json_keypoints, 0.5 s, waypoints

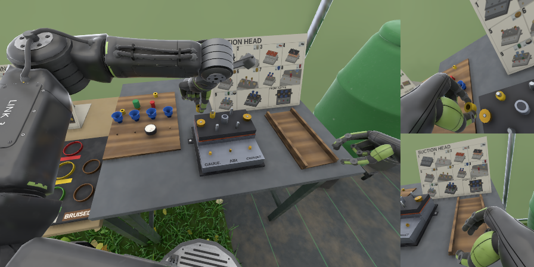R 445 -351 105, -4 72 -70, 100 8 2, 37, tips 15 21 124, 23 73 125, 7 73 125, -10 40 66, -21 39 59. L 508 90 165, 0 1 -100, -81 -59 0, 5, tips 15 -33 124, 16 -60 125, 6 -45 63, -10 -42 56, -22 -42 51. Base. Head 10 49. Camera 99 12 509, 65 12 -75, 18 -98 0
{"right": {"points": [449.9, -437.2, 188.2, 416.3, -353.7, 104.0, 472.9, -349.1, 105.2], "thumb": [14.9, 20.8, 124.4], "index": [23.3, 72.7, 125.2], "middle": [6.6, 72.6, 125.3], "ring": [-9.8, 40.2, 65.9], "little": [-21.0, 39.1, 59.1]}, "left": {"points": [508.1, 89.0, 284.9, 497.4, 82.9, 164.8, 517.8, 97.7, 164.9], "thumb": [15.5, -32.6, 123.9], "index": [15.6, -60.4, 125.0], "middle": [6.4, -45.4, 62.7], "ring": [-10.5, -42.3, 55.9], "little": [-22.0, -41.7, 51.1]}, "base": [0.0, 0.0, 0.000], "head": [0.180, 0.853]}

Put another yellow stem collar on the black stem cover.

{"right": {"points": [450.0, -437.2, 188.1, 416.3, -353.6, 103.8, 473.2, -349.0, 105.0], "thumb": [15.0, 20.9, 124.4], "ring": [-9.8, 40.1, 65.9], "little": [-21.5, 39.2, 58.6]}, "left": {"points": [486.8, 22.8, 261.2, 478.4, 17.8, 141.2, 494.9, 29.2, 141.2], "thumb": [17.0, -46.7, 119.7], "index": [17.9, -46.4, 120.1], "middle": [6.4, -45.4, 62.6], "ring": [-10.7, -42.6, 55.6], "little": [-21.3, -40.9, 51.3]}, "base": [0.0, -0.1, 0.000]}
